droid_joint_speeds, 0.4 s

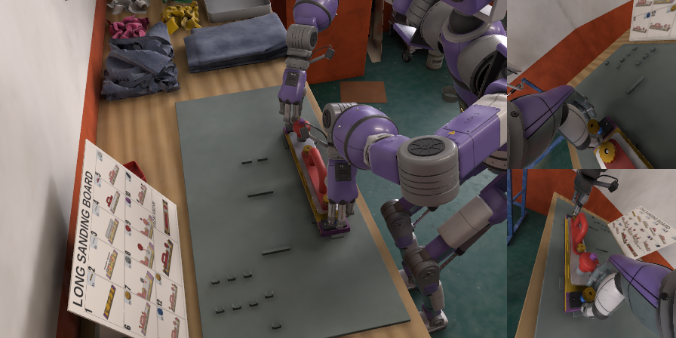R joints 140 70 -131 124 90 -32 -8, 427 -187 66, 0 0 -100, 54 84 0, 33, tips 15 23 124, 24 71 125, 6 71 125, -10 40 66. L joints 123 36 -110 121 73 -109 162, 431 180 67, 0 0 -100, -22 -98 0, 34, tips 16 -22 125, 24 -71 125, 6 -71 126, -10 -40 66. Torso joints 397. Base. Camera 695 856 915, -9 -71 -70, -98 19 -7

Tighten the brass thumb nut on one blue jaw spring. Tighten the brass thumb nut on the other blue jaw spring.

[-0.09, 0.01, 0.06, 0.00, -0.06, 0.00, 0.04, 0.74, 0.002, 0.008, 0.000, -0.003, -0.011, 0.000, 0.000, -0.012, 0.000, 0.000, 0.000, 0.000, 0.03, -0.02, -0.07, -0.01, 0.01, 0.06, 0.02, 0.76, -0.003, -0.015, 0.000, 0.000, 0.010, 0.000, 0.000, 0.015, 0.000, 0.000, 0.000, 0.000, 0.008, 0.000, 0.000, 0.000]
